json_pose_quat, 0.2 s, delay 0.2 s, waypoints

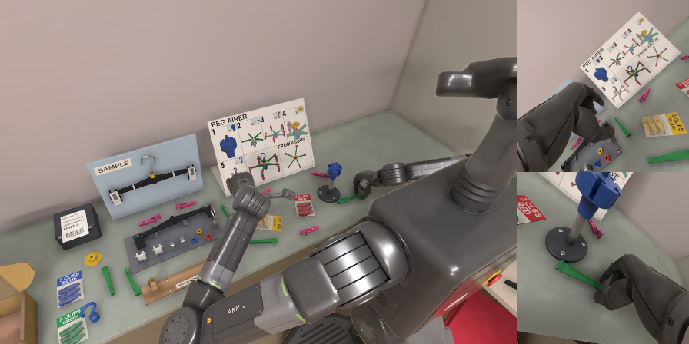R 397 -276 815, 0 0 -100, 99 -13 0, 12, tips 15 28 125, 15 66 125, 6 44 75, -10 40 66, -21 39 60. L 439 200 1003, 33 -9 -94, -91 24 -34, 32, tips 15 -15 125, 15 -79 125, 6 -44 74, -10 -40 66, -21 -39 59. Base. Camera -151 476 1709, 64 -35 -68, -46 -89 1
{"right": {"position": [0.397, -0.276, 0.815], "rotation": [0.001, 0.753, 0.658, -0.002], "gripper": 0.012, "thumb": [0.015, 0.028, 0.125], "index": [0.015, 0.066, 0.125], "middle": [0.006, 0.044, 0.075], "ring": [-0.010, 0.040, 0.066], "little": [-0.021, 0.039, 0.060]}, "left": {"position": [0.439, 0.200, 1.003], "rotation": [0.103, -0.602, 0.780, -0.139], "gripper": 0.032, "thumb": [0.015, -0.015, 0.125], "index": [0.015, -0.079, 0.125], "middle": [0.006, -0.044, 0.074], "ring": [-0.010, -0.040, 0.066], "little": [-0.021, -0.039, 0.059]}, "base": [0.000, 0.000, 0.000]}

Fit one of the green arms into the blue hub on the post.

{"right": {"position": [0.397, -0.276, 0.813], "rotation": [0.002, 0.750, 0.661, -0.002], "gripper": 0.002, "thumb": [0.015, 0.035, 0.124], "index": [0.015, 0.059, 0.125], "middle": [0.006, 0.043, 0.074], "ring": [-0.010, 0.040, 0.065]}, "left": {"position": [0.439, 0.201, 1.003], "rotation": [0.104, -0.601, 0.780, -0.139], "gripper": 0.031, "middle": [0.006, -0.044, 0.075], "ring": [-0.010, -0.040, 0.065]}}
